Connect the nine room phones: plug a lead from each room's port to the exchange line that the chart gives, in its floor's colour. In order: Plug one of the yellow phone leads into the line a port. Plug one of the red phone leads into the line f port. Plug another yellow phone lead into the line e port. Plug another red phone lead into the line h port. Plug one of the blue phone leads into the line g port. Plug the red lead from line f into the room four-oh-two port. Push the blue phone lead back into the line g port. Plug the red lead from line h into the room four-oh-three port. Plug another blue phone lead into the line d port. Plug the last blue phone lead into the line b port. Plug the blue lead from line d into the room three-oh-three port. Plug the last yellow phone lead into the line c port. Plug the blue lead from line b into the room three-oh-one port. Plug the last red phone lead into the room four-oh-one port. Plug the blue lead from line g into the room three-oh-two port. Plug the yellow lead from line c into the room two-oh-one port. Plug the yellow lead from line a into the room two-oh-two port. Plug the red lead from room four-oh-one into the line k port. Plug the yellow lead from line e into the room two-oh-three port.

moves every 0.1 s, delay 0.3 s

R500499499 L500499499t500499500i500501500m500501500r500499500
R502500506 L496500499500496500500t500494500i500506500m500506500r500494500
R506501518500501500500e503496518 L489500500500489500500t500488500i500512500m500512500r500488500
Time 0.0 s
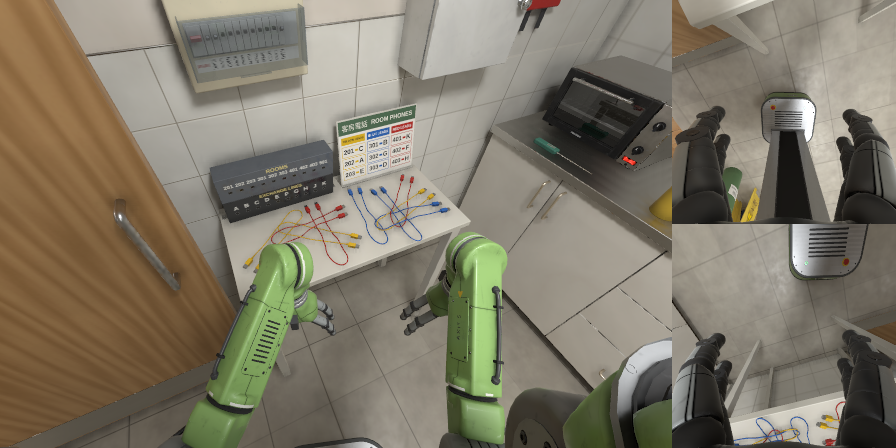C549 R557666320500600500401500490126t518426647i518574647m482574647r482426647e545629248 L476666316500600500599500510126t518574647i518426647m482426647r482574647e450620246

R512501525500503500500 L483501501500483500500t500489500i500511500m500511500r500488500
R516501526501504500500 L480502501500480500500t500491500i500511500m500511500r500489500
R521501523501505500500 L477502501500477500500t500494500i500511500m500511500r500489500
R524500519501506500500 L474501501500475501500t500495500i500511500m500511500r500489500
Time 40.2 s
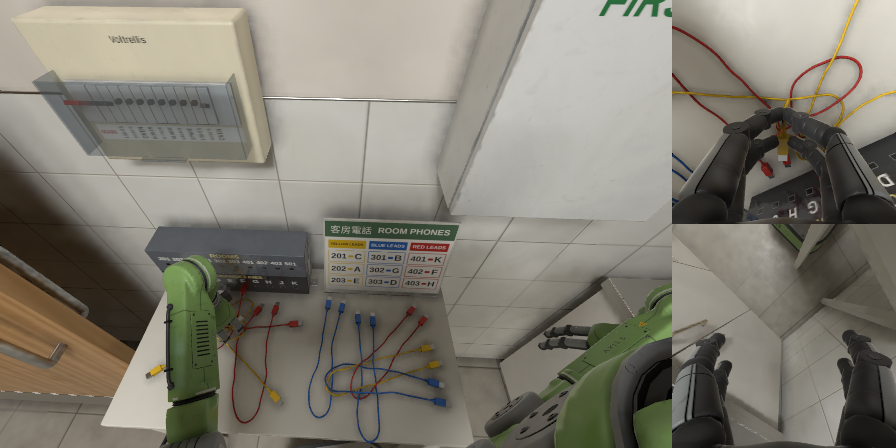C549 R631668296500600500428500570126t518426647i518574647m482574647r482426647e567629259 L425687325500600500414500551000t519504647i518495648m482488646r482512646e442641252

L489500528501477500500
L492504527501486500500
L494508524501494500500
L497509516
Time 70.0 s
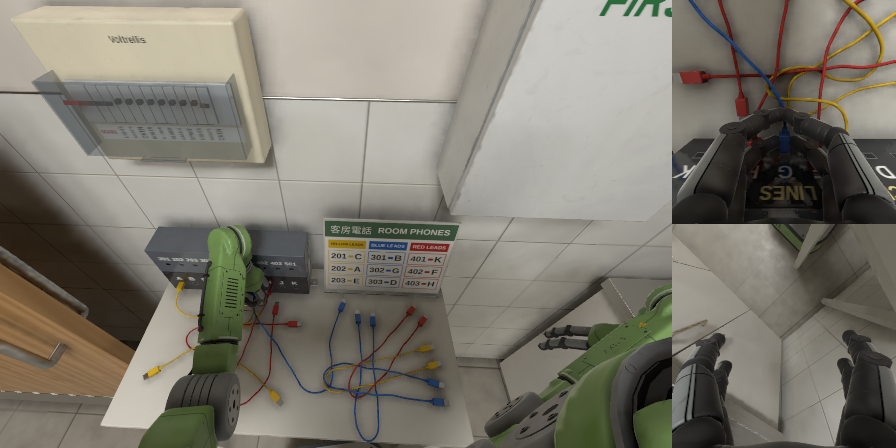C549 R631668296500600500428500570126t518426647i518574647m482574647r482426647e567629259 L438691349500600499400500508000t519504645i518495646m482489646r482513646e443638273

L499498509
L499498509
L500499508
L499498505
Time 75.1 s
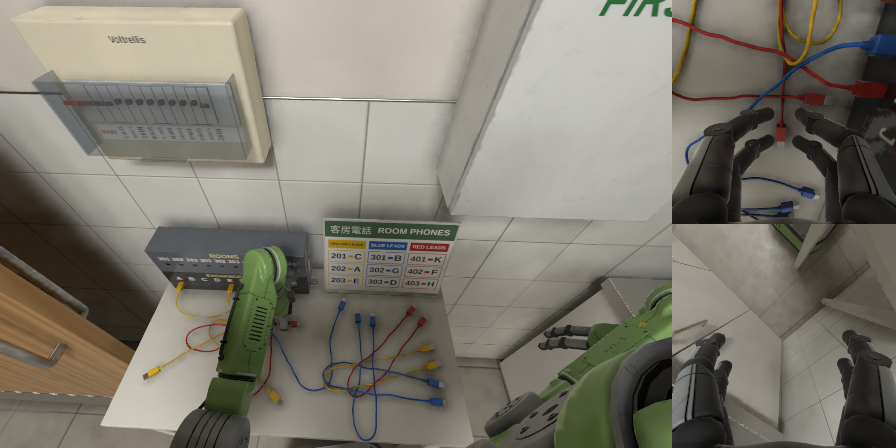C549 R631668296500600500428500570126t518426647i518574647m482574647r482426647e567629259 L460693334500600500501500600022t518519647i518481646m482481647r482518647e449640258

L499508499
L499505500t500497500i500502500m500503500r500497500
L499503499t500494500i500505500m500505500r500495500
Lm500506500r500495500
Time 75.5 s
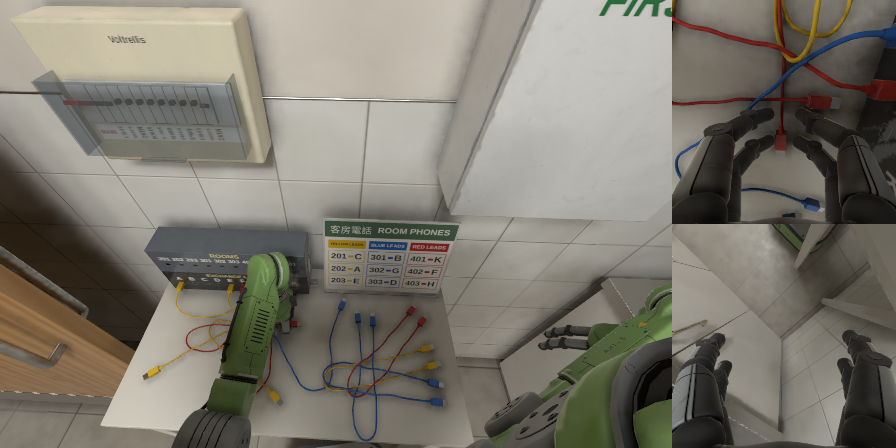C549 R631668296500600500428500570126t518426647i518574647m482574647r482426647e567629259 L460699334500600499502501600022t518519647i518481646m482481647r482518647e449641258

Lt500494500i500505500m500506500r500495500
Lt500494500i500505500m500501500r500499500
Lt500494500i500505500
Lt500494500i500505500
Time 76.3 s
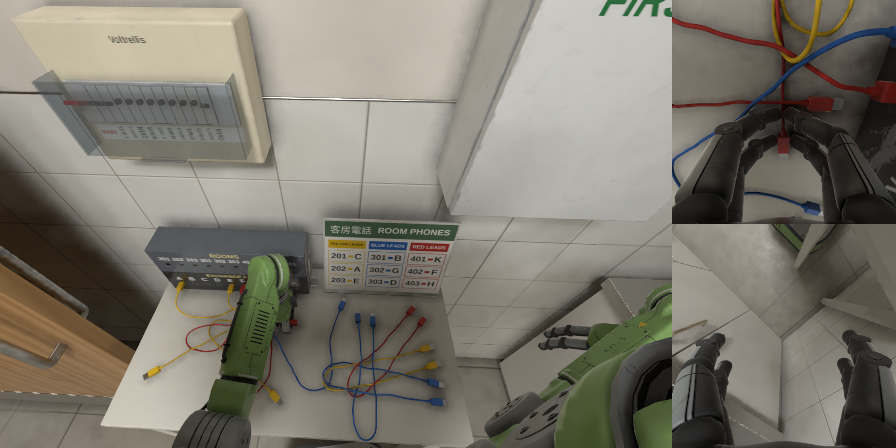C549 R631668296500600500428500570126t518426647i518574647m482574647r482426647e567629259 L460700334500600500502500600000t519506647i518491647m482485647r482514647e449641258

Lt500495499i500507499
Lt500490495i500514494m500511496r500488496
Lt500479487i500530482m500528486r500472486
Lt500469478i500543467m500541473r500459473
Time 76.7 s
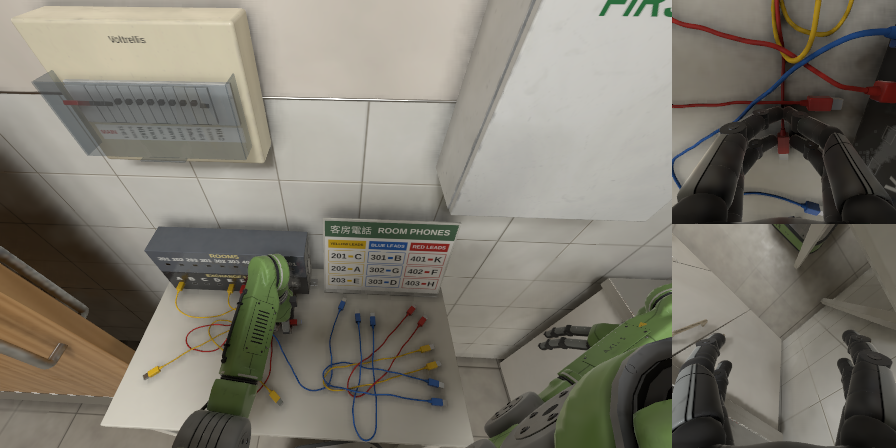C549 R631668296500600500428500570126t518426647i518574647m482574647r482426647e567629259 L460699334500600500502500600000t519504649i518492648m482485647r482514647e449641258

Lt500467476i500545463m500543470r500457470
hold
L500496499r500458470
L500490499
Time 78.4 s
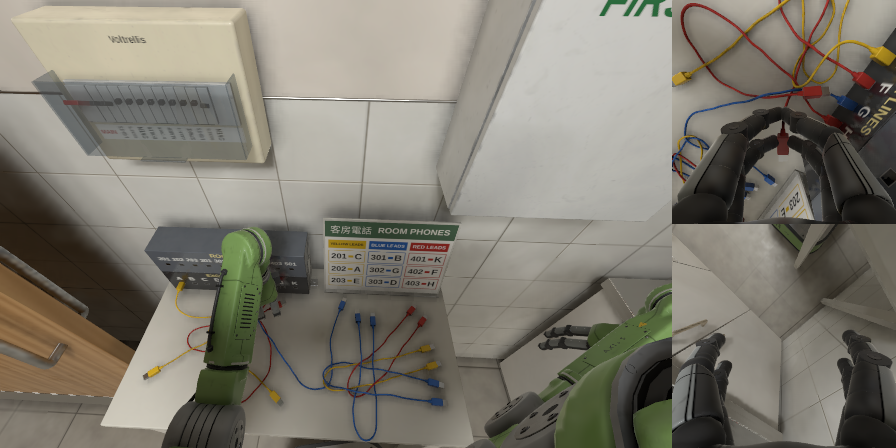C549 R631668296500600500428500570126t518426647i518574647m482574647r482426647e567629259 L451677334498600499448500585000t519502647i518493648m482487646r482511646e448636261

L494489508499465500500t500487492i500521488m500520491r500481491
L495487511500468500500t500495496i500511494m500510496r500491496
L496487513500473500500t500498498i500506497m500506498r500495498
L497489513499481500500i500506497
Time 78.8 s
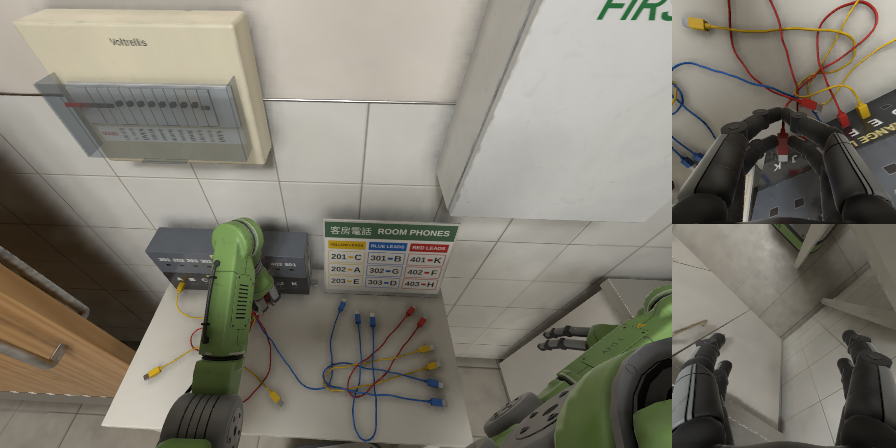C549 R631669296500600500428500570126t518426647i518574647m482574647r482426647e567630259 L448672337499600497408500540000t519503647i518493648m482487646r482512646e447633266

L498491511499490500500i500505497m500506498
L498494506
L499497501500499500500t500497498
L499499499i500505498
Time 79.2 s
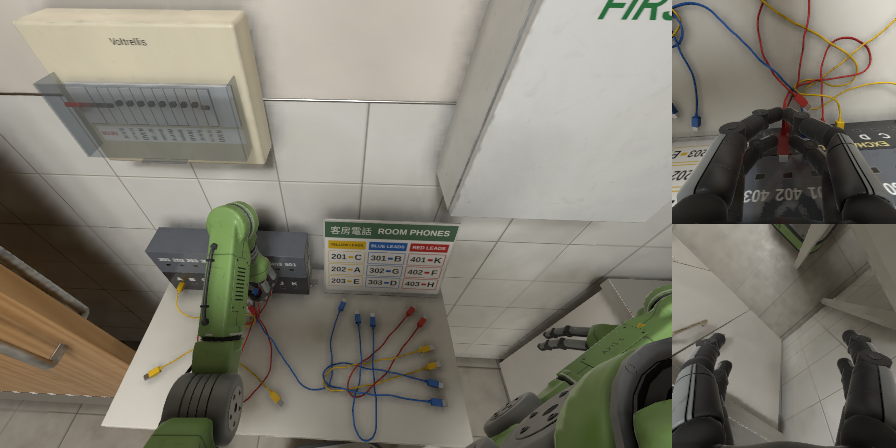C549 R631669296500600500428500570126t518426647i518574647m482574647r482426647e567630259 L447668342500600496401500512000t519505646i518493647m482486647r482513647e446630273

hold
hold
hold
hold
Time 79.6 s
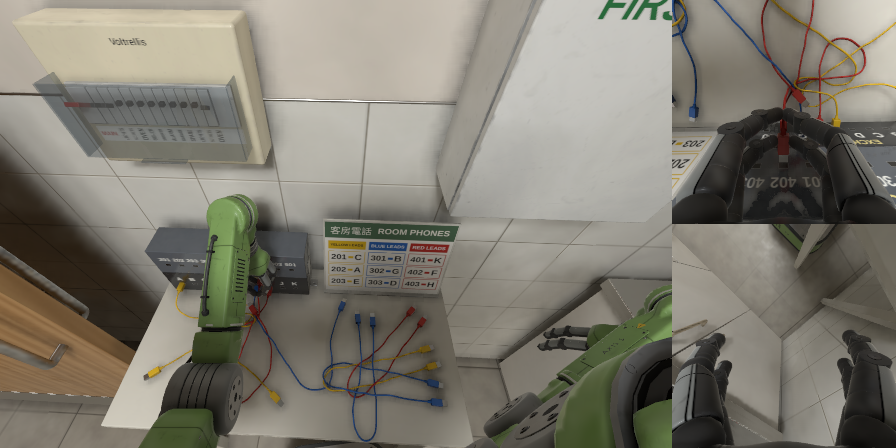C549 R631669296500600500428500570126t518426647i518574647m482574647r482426647e567630259 L447667344500600495400500510000t519505646i518492647m482486647r482513647e446629273

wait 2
Lt500498498
hold
Li500504498
L499499500499500500500
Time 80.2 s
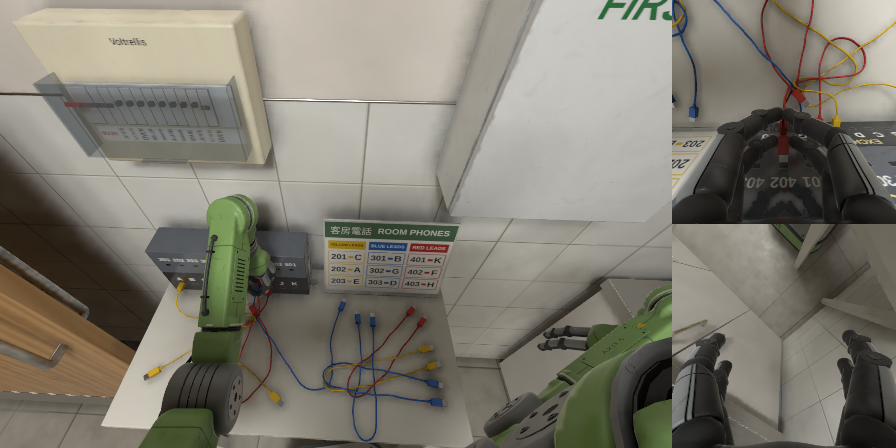C549 R631669296500600500428500570126t518426647i518574647m482574647r482426647e567630259 L447667344500600495400500510000t519505645i518492647m482486647r482513647e446629273

L500499503496499501500t500497499
L501499505494498501500
L500499505
L500499504e500494507
L499499503e500495504
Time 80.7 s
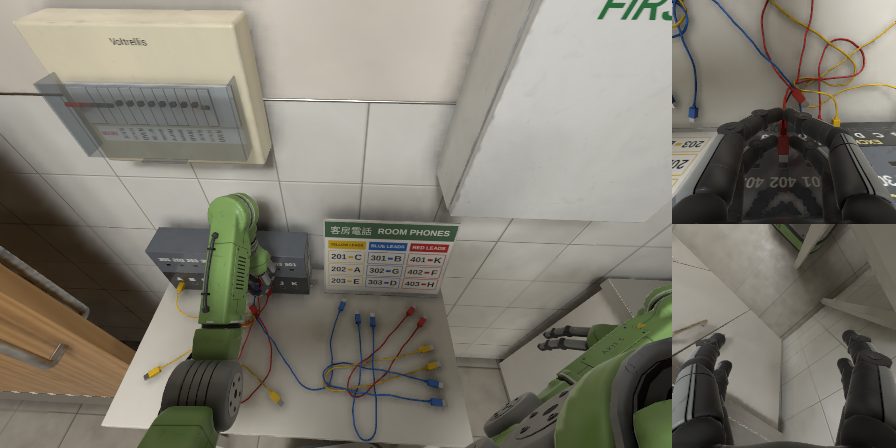C549 R631669296500600500428500570126t518426647i518574647m482574647r482426647e567630259 L447667345499600491400500509000t519505645i518493646m482486647r482513647e447625277

Re500500500 L499499501e500495502
Le500499502
hold
L499499500
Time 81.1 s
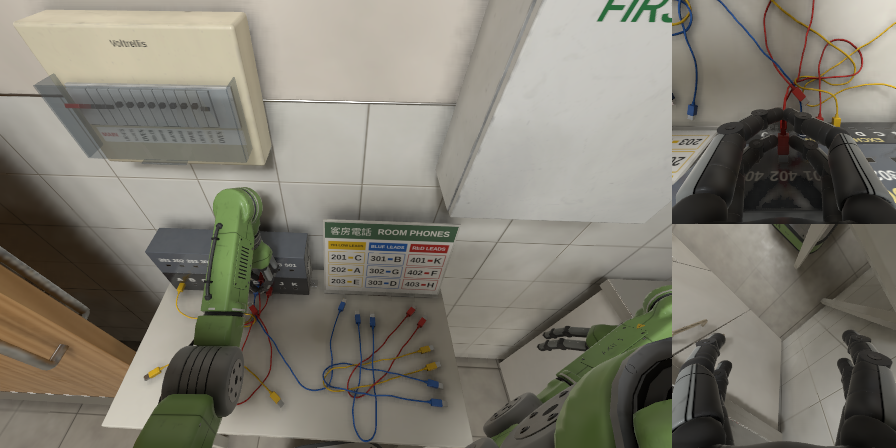C549 R631670296500600500428500570126t518426647i518574647m482574647r482426647e567630259 L447668346499599489400500508000t519505645i518492646m482486647r482513647e447624278

hold
hold
L499500498505500499500t500498499
L499501497510500499500e499514483
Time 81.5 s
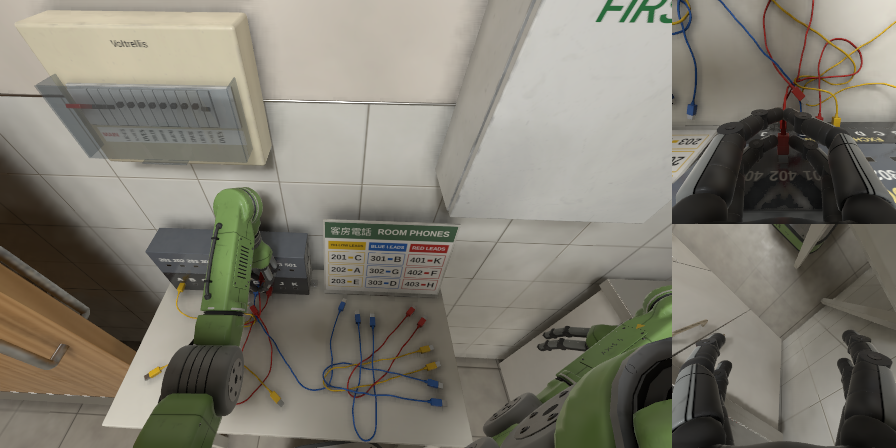C549 R631670296500600500428500570126t518426647i518574647m482574647r482426647e567631259 L447668347499599489400500508000t519505645i518492646m482486647r482513647e447624279

L499501498508500499500
hold
L499499499
hold
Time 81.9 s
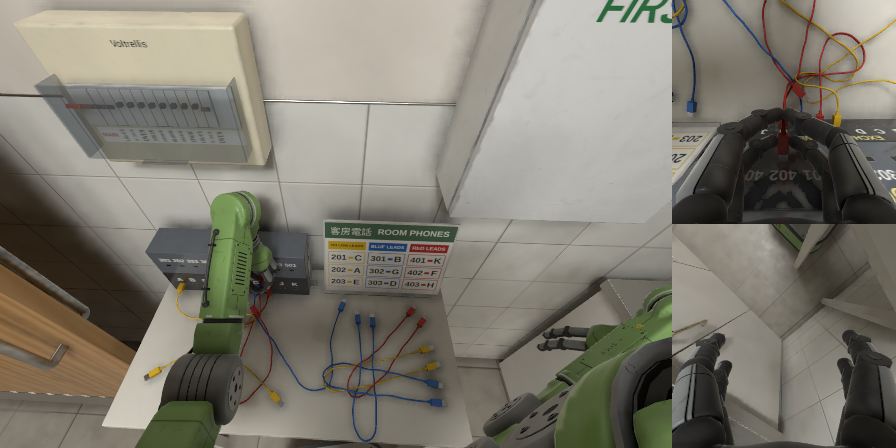C549 R631670296500600500428500570126t518426647i518574647m482574647r482426647e567631259 L447668346500600498400500508000t519505645i518492646m482486647r482513647e446628274

hold
hold
hold
L499500499504500500500
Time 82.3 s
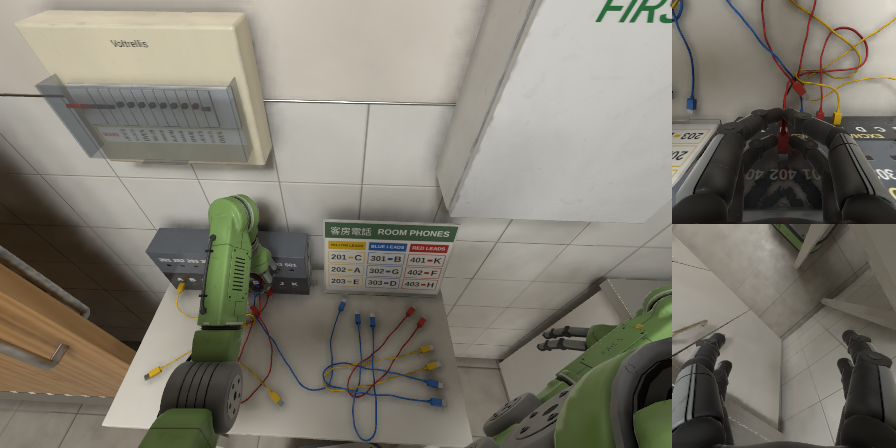C549 R631670296500600500428500570126t518426647i518574647m482574647r482426647e567631259 L447668347500600499400500508000t519505645i518492646m482486647r482513647e446628274

L499501498507500500500
L499500498506500500500
hold
hold
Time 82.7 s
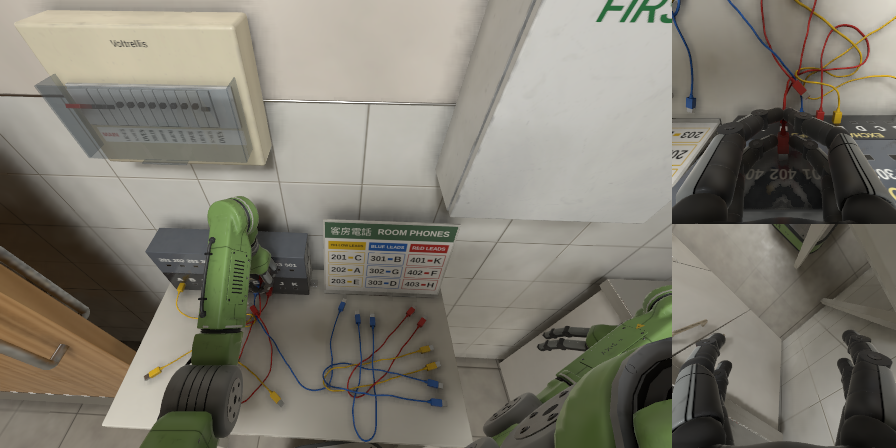C549 R631670296500600500428500570126t518426647i518574647m482574647r482426647e567631259 L447668347500600504400500508000t519505645i518492646m482486647r482513647e446630271

hold
L499500499504500499500
L499500498507500499500
L500500498506500499500
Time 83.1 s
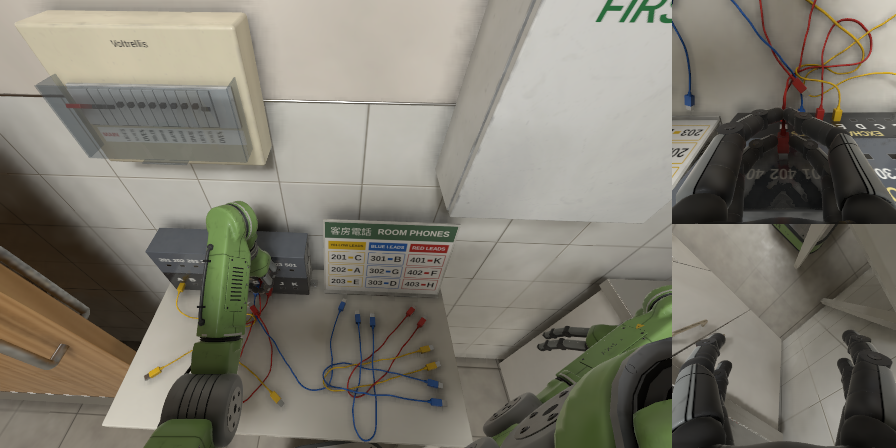C549 R631670296500600500428500570126t518426647i518574647m482574647r482426647e567631259 L447668347500600506400500508000t519505645i518492646m482486647r482513647e446631270

hold
L499500499
hold
hold
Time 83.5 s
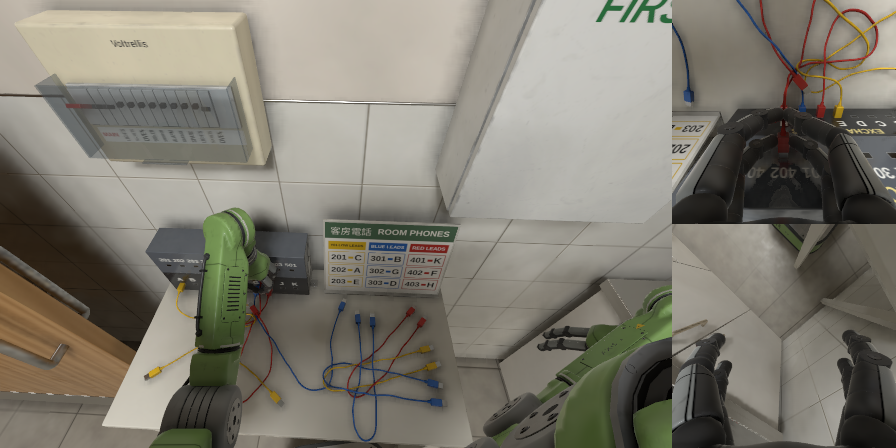C549 R631670296500600500428500570126t518426647i518574647m482574647r482426647e567631259 L447669347501599513400500508000t519505645i518492646m482486647r482513647e446634267

Li500503499
hold
L499500499504500500500
L499500498507500500500
L499500498505500500500
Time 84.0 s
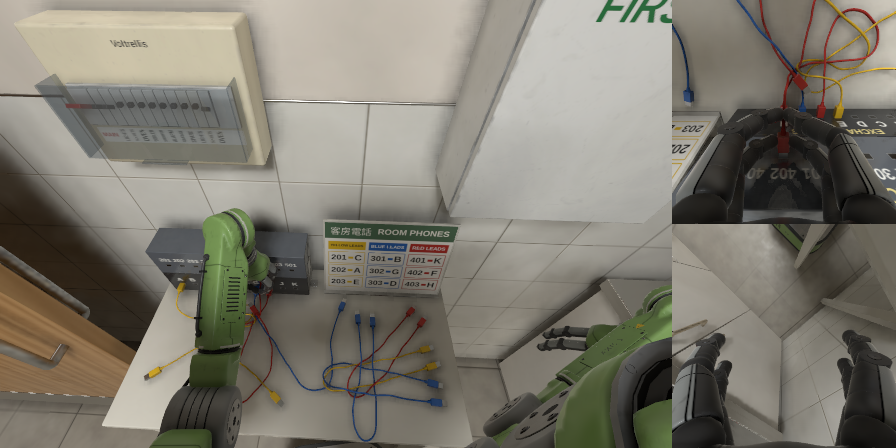C549 R631670296500600500428500570126t518426647i518574647m482574647r482426647e567631259 L447669346501599513400500508000t519505645i518492646m482486647r482513647e446634266

L499500499502500500500
Lt500486493i500520489m500522490r500478490
Lt500475485i500535476m500537478r500463478
Lt500470479i500541467m500543469r500457469
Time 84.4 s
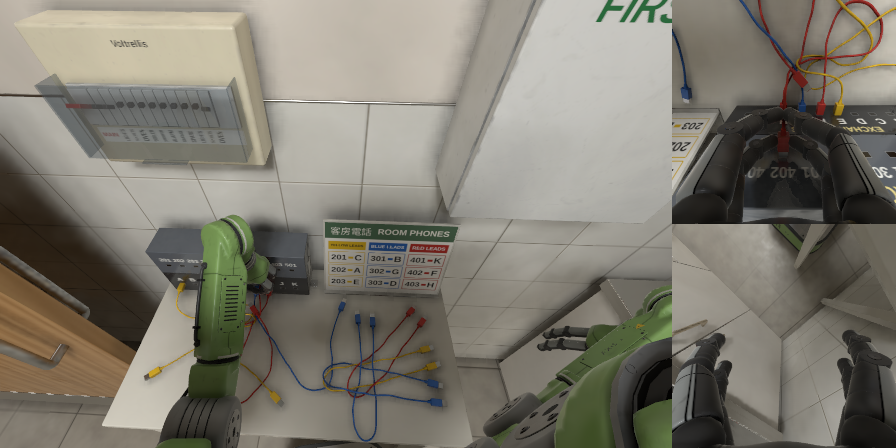C549 R631670296500600500428500570126t518426647i518574647m482574647r482426647e567631259 L447669346501598519400500508000t519505645i518492647m482486647r482513647e446636263

Lm500543470
Lt500470480i500542468
L500498501r500458470
L500497503i500543467
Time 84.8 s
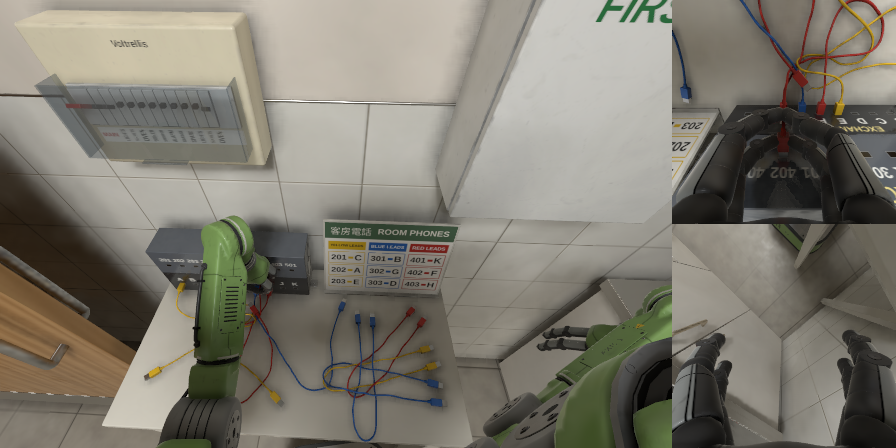C549 R631670296500600500428500570126t518426647i518574647m482574647r482426647e567631259 L447669347501598519400500508000t519502644i518494646m482488646r482512646e446637263

L500497505
L499498505t500470480i500544466
L499499505
L500498507i500545466
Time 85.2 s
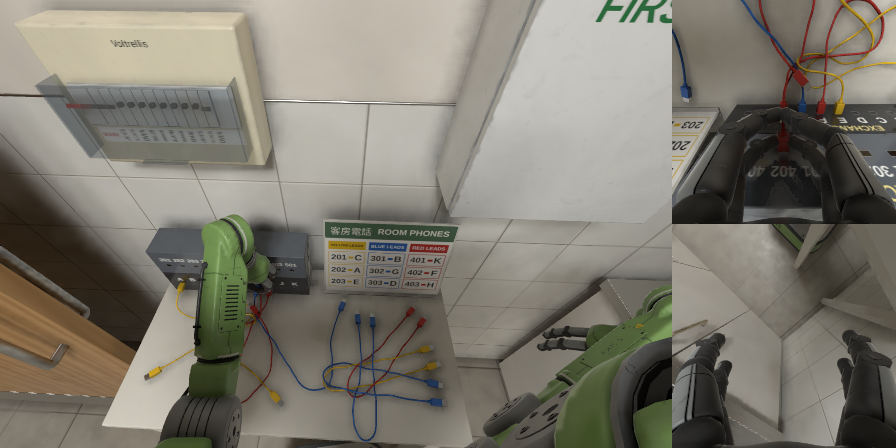C549 R631670296500600500428500570126t518426647i518574647m482574647r482426647e567631260 L447669348501598519400500508000t519501645i518493646m482488646r482512646e446636265

L500498508
L499499509
L499499508i500546465
L499498508
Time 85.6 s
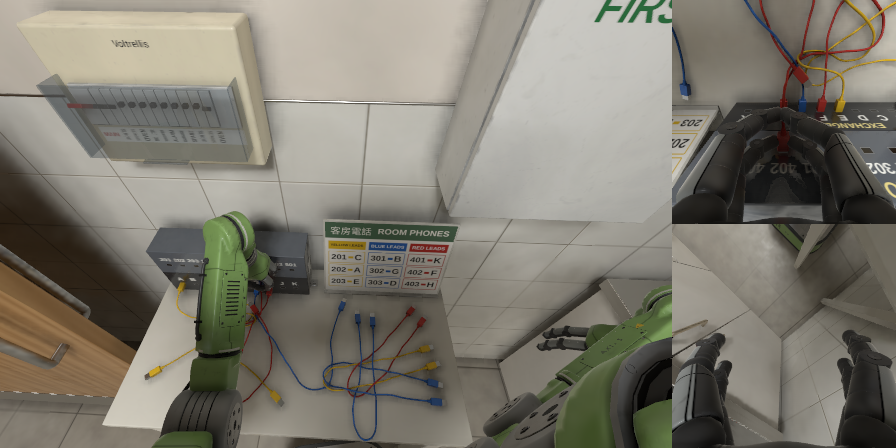C549 R631670296500600500428500570126t518426647i518574647m482574647r482426647e567631260 L448668350501598519400500508000t519501645i518492647m482488646r482512646e446636267

L499498506
L499498503
L499499502t499470479
L499499500
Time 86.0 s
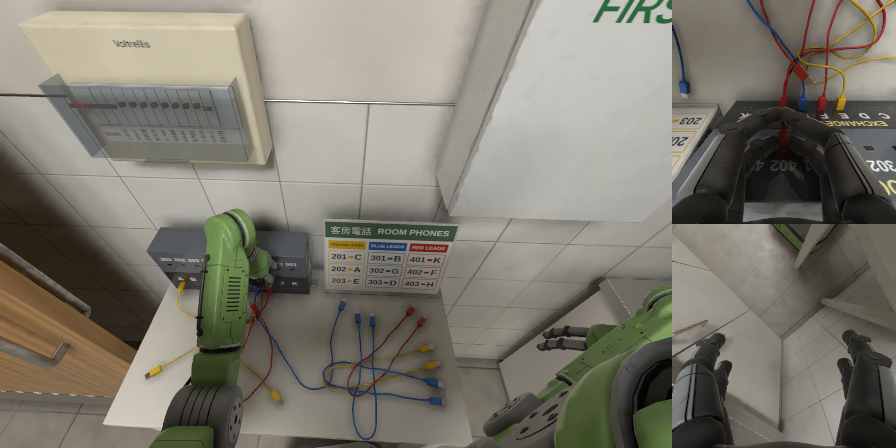C548 R631670297500600501428499570126t518426647i518574647m482574647r482426647e567631261 L448669351502598519400500508000t519501645i518492647m482488646r482512646e446635269

L499498499
L499499499
L499499499
hold
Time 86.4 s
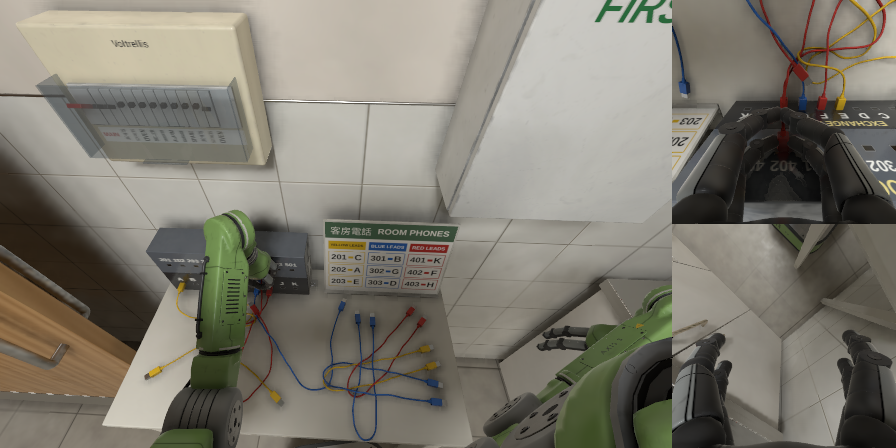C549 R631670296500600500428500570126t518426647i518574647m482574647r482426647e567631260 L447669350501598519400500508000t518501645i518492647m482488646r482512646e446636266

hold
Lt500473481i500543468m500540473r500460473
Lt500488492i500526484m500525487r500475487
Lt500509499i500501496m500504497r500497497
Lt500517501i500490499m500494500r500507500
L499499499t500517501m500494500r500507500
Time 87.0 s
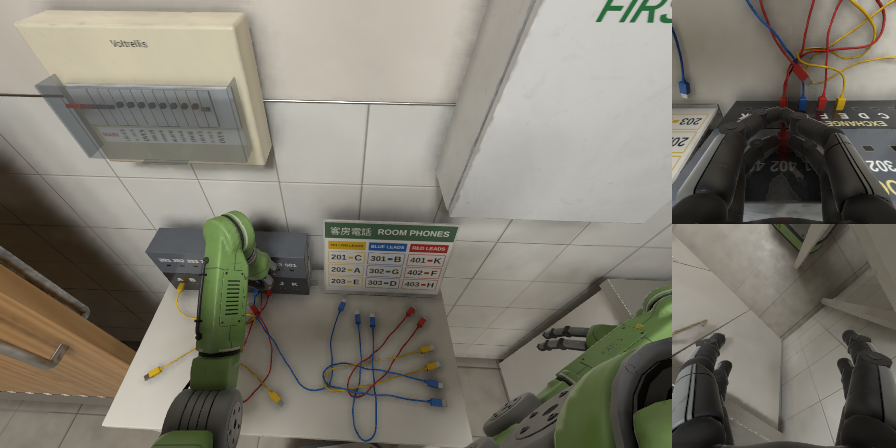C549 R631670296500600500428500570126t518426647i518574647m482574647r482426647e567631259 L447669349501598519400500508000t518501645i518492647m482487646r482512646e446636266

Lt500511502i500490502m500494501r500507501
Lt500503501m500497501r500503501
Lm500499500r500500501
L499497498t500499500m500501500r500499500
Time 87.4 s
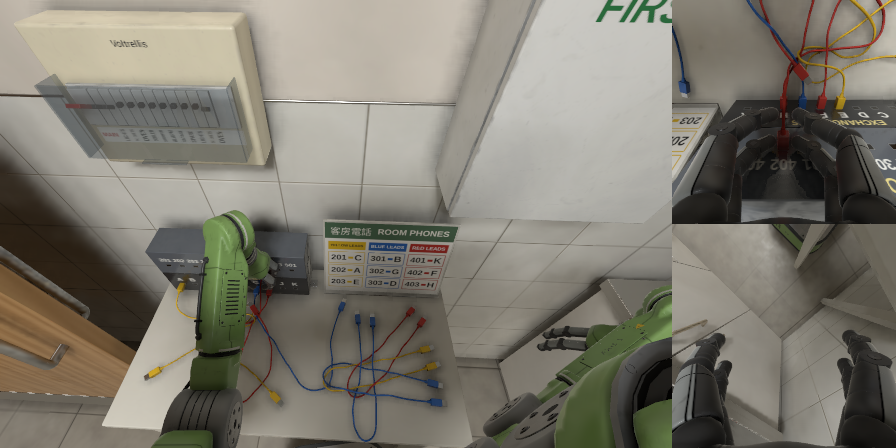C549 R631670296500600500428500570126t518426647i518574647m482574647r482426647e567631259 L447668349501598520400500508020t518519646i518483646m482482646r482519646e446636265

L499490497498500500500
L500487492497495500500
L500490482496486500500
L501496475496478499500
